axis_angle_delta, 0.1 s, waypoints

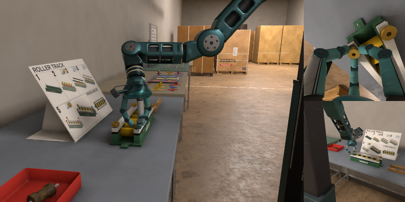R 534 94 79, -1 -2 -100, 33 -95 1, 21, tips 0 -20 151, 16 9 152, -16 9 151. Base. Camera 442 895 349, 5 -97 -23, -100 -5 0

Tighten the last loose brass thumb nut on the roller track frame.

position: -0.1 0.1 0.2; rotation: 0.02 -0.03 -1.00 29.0; gripper: 0.6; thumb: 0.0 1.3 -0.6; index: -1.8 -1.0 -1.1; middle: 1.7 -0.9 -1.0
base: -0.1 0.0 0.0
